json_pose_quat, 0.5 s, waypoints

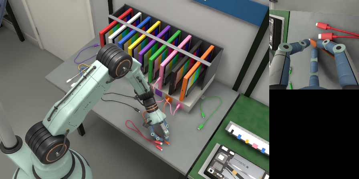R 394 -251 20, -26 -69 -68, 24 64 -73, 16, tips 0 -19 147, 12 7 146, -13 7 147. Base. Camera -185 -526 1205, 48 38 -79, 61 -79 -1
{"arm": {"position": [0.394, -0.251, 0.020], "rotation": [0.070, -0.166, -0.902, 0.393], "gripper": 0.016, "thumb": [0.000, -0.019, 0.147], "index": [0.012, 0.007, 0.146], "middle": [-0.013, 0.007, 0.147]}, "base": [0.000, 0.000, 0.000]}

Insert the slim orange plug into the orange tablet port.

{"arm": {"position": [0.395, -0.251, 0.015], "rotation": [0.071, -0.165, -0.902, 0.393], "thumb": [0.000, -0.020, 0.147], "middle": [-0.013, 0.007, 0.146]}}
